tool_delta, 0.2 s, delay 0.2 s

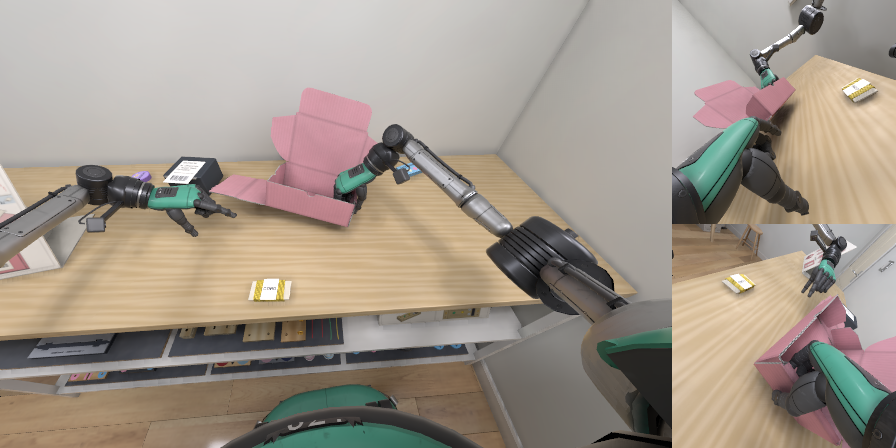R 39 437 447, -1 100 -1, -99 -1 -11, 8, tips 15 30 125, 15 63 125, 6 44 74, -10 40 66, -21 39 59. L -310 429 385, 36 93 9, -90 38 -22, 72, tips 15 12 123, 15 -105 123, 6 -44 75, -10 -40 66, -21 -39 60. Base. Head -8 43. Camera 488, 1 74 67, 100 -1 0

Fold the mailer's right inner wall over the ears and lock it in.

R500500500500500500492t499505499i500500500m500500500r500500500l500500500 L500500500500500500501t500500500i500499500m500500501r500500500l500500500 B500500500 E500500
